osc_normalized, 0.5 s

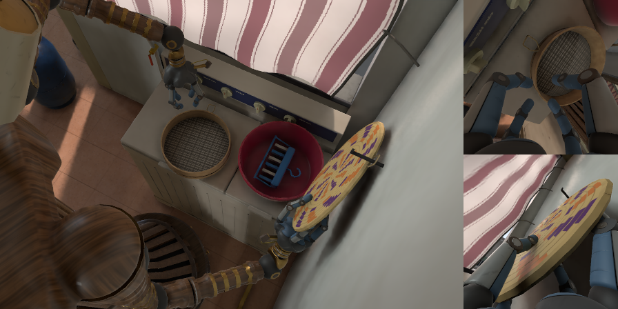R 592 -332 348, 68 20 71, 41 -90 -14, 28, tips 0 -21 184, 110 6 178, 0 27 179, -111 6 178. L 528 311 136, -12 -29 -95, 42 -88 22, 60, tips 0 44 177, 35 0 175, 0 -35 175, -35 0 175. Camera 203 -456 1532, 22 31 -92, 81 -59 0

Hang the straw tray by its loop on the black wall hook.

[-0.049, -0.040, -0.059, -0.021, 0.046, -0.012, 0.86, 0.000, 0.000, 0.000, 0.000, 0.000, 0.000, 0.000, 0.000, 0.000, 0.000, 0.000, 0.000, 0.010, 0.000, -0.012, 0.006, -0.012, -0.024, 0.28, 0.000, 0.018, 0.014, 0.059, 0.000, 0.023, 0.000, -0.065, 0.025, -0.059, 0.000, 0.022]
